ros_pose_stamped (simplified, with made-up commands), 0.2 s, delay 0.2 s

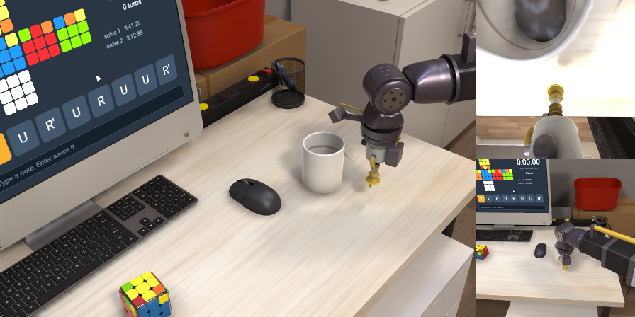R 454 472 45, 2 2 -100, 22 -98 -1, 0. Camera 51 1211 698, 58 -57 -59, -72 -69 -5
pose: {position: {x: 0.4535, y: 0.4717, z: 0.0454}, orientation: {x: -0.994, y: -0.111, z: -0.010, w: 0.008}}
gripper: {position: 0.0000}

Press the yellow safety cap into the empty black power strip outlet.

pose: {position: {x: 0.5066, y: 0.4237, z: 0.1215}, orientation: {x: -0.982, y: -0.110, z: -0.122, w: 0.089}}
